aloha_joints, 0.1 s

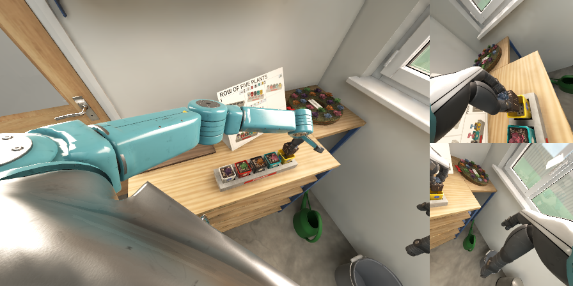R joints 25 50 -16 144 35 -113 61, 370 -291 293, 0 0 -100, 95 -31 0, 96, tips 15 -12 123, 21 106 124, 4 106 125. L joints 70 -2 -85 50 40 -54 53, 599 -32 140, 0 0 -100, -98 20 0, 8, tips 15 -33 125, 22 -56 126, 4 -55 125. Torso joints 465. Base. Head 32 52. Camera 90 40 655, 53 33 -78, 53 -85 0
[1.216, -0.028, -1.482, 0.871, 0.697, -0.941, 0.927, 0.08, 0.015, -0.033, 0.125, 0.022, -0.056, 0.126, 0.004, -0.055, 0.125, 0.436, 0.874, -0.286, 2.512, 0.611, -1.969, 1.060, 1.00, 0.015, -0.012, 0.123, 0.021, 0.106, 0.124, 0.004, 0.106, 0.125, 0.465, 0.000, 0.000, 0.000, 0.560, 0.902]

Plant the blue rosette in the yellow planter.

[1.197, -0.036, -1.484, 0.845, 0.692, -0.915, 0.919, 0.00, 0.016, -0.043, 0.122, 0.020, -0.049, 0.124, 0.004, -0.052, 0.124, 0.436, 0.874, -0.285, 2.512, 0.611, -1.968, 1.060, 1.00, 0.015, -0.012, 0.123, 0.021, 0.106, 0.124, 0.004, 0.106, 0.125, 0.465, 0.000, 0.000, 0.000, 0.559, 0.902]
